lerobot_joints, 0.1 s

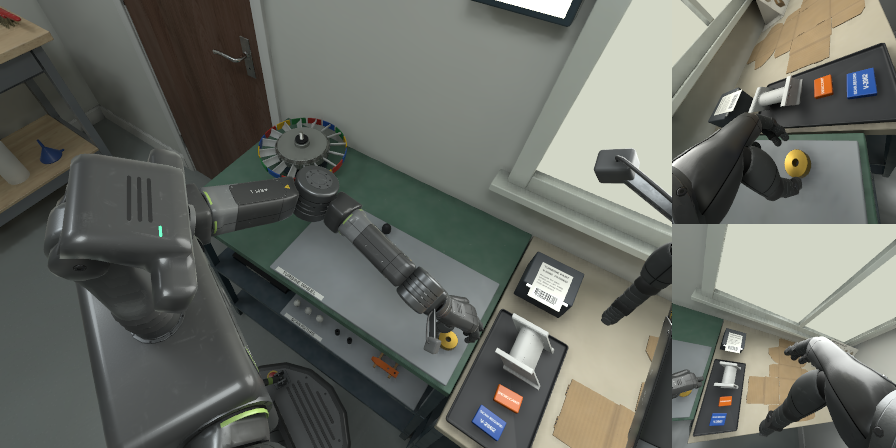R joints 120 45 -71 79 -98 103 -148, 502 -288 541, 0 0 -100, 100 0 0, 96, tips 15 -12 123, 21 106 124, 4 106 125, -13 107 122, -28 104 102. L joints 73 4 -94 80 43 -58 56, 490 -131 56, 0 0 -100, -84 54 0, 57, tips 15 -11 124, 24 -83 125, 6 -82 125, -10 -40 66, -21 -40 59. Torso joints 341. Base. Camera 101 -289 943, 29 52 -80, 87 -50 -1
{"right_j1.pos": 120.3, "right_j2.pos": 44.8, "right_j3.pos": -70.7, "right_j4.pos": 78.5, "right_j5.pos": -98.2, "right_j6.pos": 102.6, "right_j7.pos": -148.1, "right_grip.pos": 100, "right_thumb_x.pos": 14.9, "right_thumb_y.pos": -12.0, "right_thumb_z.pos": 123.1, "right_index_x.pos": 21.1, "right_index_y.pos": 105.6, "right_index_z.pos": 124.2, "right_middle_x.pos": 3.9, "right_middle_y.pos": 106.3, "right_middle_z.pos": 125.3, "right_ring_x.pos": -12.5, "right_ring_y.pos": 106.7, "right_ring_z.pos": 121.6, "right_little_x.pos": -28.2, "right_little_y.pos": 104.4, "right_little_z.pos": 102.2, "left_j1.pos": 73.1, "left_j2.pos": 4.1, "left_j3.pos": -94.1, "left_j4.pos": 80.2, "left_j5.pos": 42.7, "left_j6.pos": -58.0, "left_j7.pos": 56.4, "left_grip.pos": 59, "left_thumb_x.pos": 15.2, "left_thumb_y.pos": -10.7, "left_thumb_z.pos": 124.3, "left_index_x.pos": 23.7, "left_index_y.pos": -82.8, "left_index_z.pos": 125.4, "left_middle_x.pos": 6.0, "left_middle_y.pos": -82.4, "left_middle_z.pos": 125.3, "left_ring_x.pos": -9.6, "left_ring_y.pos": -40.1, "left_ring_z.pos": 66.3, "left_little_x.pos": -21.1, "left_little_y.pos": -39.5, "left_little_z.pos": 59.1, "t1.pos": 340.7, "forward.pos": 0.0, "left.pos": 0.0, "turn_left.pos": 0.0}

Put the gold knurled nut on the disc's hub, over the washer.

{"right_j1.pos": 120.3, "right_j2.pos": 44.8, "right_j3.pos": -70.7, "right_j4.pos": 78.5, "right_j5.pos": -98.2, "right_j6.pos": 102.6, "right_j7.pos": -148.1, "right_grip.pos": 100, "right_thumb_x.pos": 14.9, "right_thumb_y.pos": -12.0, "right_thumb_z.pos": 123.1, "right_index_x.pos": 21.1, "right_index_y.pos": 105.6, "right_index_z.pos": 124.3, "right_middle_x.pos": 3.9, "right_middle_y.pos": 106.3, "right_middle_z.pos": 125.3, "right_ring_x.pos": -12.6, "right_ring_y.pos": 106.7, "right_ring_z.pos": 121.6, "right_little_x.pos": -28.2, "right_little_y.pos": 104.3, "right_little_z.pos": 102.2, "left_j1.pos": 72.7, "left_j2.pos": 4.1, "left_j3.pos": -94.2, "left_j4.pos": 79.8, "left_j5.pos": 42.5, "left_j6.pos": -57.7, "left_j7.pos": 56.3, "left_grip.pos": 59, "left_thumb_x.pos": 15.2, "left_thumb_y.pos": -10.7, "left_thumb_z.pos": 124.3, "left_index_x.pos": 23.7, "left_index_y.pos": -82.6, "left_index_z.pos": 125.5, "left_middle_x.pos": 6.1, "left_middle_y.pos": -82.0, "left_middle_z.pos": 125.3, "left_ring_x.pos": -9.7, "left_ring_y.pos": -40.2, "left_ring_z.pos": 66.6, "left_little_x.pos": -21.7, "left_little_y.pos": -39.5, "left_little_z.pos": 58.4, "t1.pos": 340.7, "forward.pos": 0.0, "left.pos": 0.0, "turn_left.pos": 0.0}
